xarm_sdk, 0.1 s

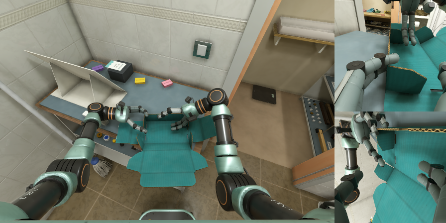R 499 -3 103, -8 84 -54, 5 -54 -84, 91, tips 0 -54 145, 12 54 146, -12 53 146. L 558 98 68, 3 -99 -16, -100 -3 -1, 73, tips 0 88 138, 12 5 137, -12 -11 148. Base. Head 0 52. Camera 123 0 657, 62 0 -79, 0 -100 0
right.set_servo_cartesian([499.1, -2.5, 103.2, -122.6, 0.2, 5.4])
right.set_gripper_position(612)
right.move_thumb(0.0, -54.4, 145.4)
right.move_index(11.5, 53.5, 146.4)
right.move_middle(-11.5, 53.4, 146.2)
left.set_servo_cartesian([557.7, 98.3, 68.4, -175.0, -80.8, -93.3])
left.set_gripper_position(495)
left.move_thumb(0.0, 87.7, 137.6)
left.move_index(11.5, 5.4, 137.3)
left.move_middle(-11.5, -10.9, 147.6)
base.move(0.0, 0.0, 0.0)
head.move(-0.1, 52.0)

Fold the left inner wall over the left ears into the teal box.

right.set_servo_cartesian([501.0, -2.2, 65.3, -122.0, 0.0, 5.4])
right.set_gripper_position(608)
right.move_thumb(0.0, -53.9, 145.4)
right.move_index(11.5, 53.4, 146.5)
right.move_middle(-11.5, 53.6, 146.3)
left.set_servo_cartesian([551.4, 99.6, 46.4, -187.1, -79.8, -81.5])
left.set_gripper_position(473)
left.move_thumb(0.0, 87.7, 137.4)
left.move_index(11.5, -3.0, 142.4)
left.move_middle(-11.5, 3.3, 141.6)
base.move(0.0, 0.1, 0.0)
